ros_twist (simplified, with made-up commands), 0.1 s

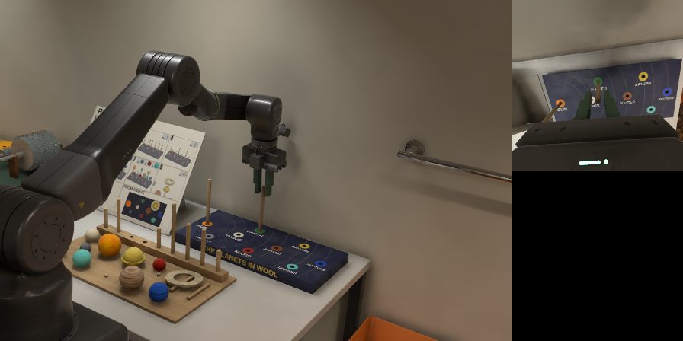R 822 -7 149, 9 -1 -100, -6 -100 0, 22. Base. Camera -483 -713 731, 82 46 -34, 51 -86 7

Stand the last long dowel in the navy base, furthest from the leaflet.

twist: {linear: {x: -0.050, y: 0.020, z: 0.145}, angular: {x: 0.00, y: 0.00, z: 0.00}}
gripper: {position: 0.022}
cmd_vel: {linear: {x: 0.000, y: 0.000}, angular: {z: 0.00}}
